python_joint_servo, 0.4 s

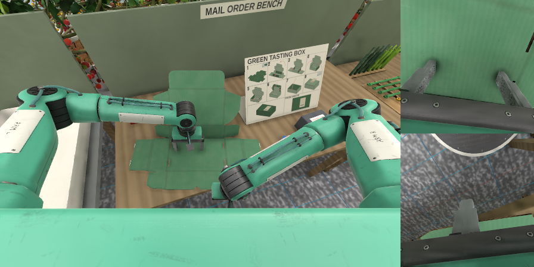R joints 71 28 -118 136 47 -80 116, 282 -94 -3, 7 0 -100, -1 100 0, 0. L joints 76 25 -102 105 75 -76 83, 482 50 17, -5 0 -100, -1 100 0, 100. Torso joints 637. Base. Head 0 55. Camera 127 0 637, 57 0 -82, 0 -100 0
right.servo_j([1.242, 0.494, -2.062, 2.374, 0.826, -1.403, 2.032])
right.gripper.move(0.000)
left.servo_j([1.319, 0.442, -1.781, 1.832, 1.307, -1.334, 1.455])
left.gripper.move(0.100)
torso.move(0.637)
base.move(0.000, 0.000, 0.000)
head.move(-0.001, 0.960)

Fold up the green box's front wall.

right.servo_j([1.244, 0.496, -2.060, 2.371, 0.830, -1.399, 2.027])
left.servo_j([1.301, 0.439, -1.788, 1.815, 1.290, -1.318, 1.444])
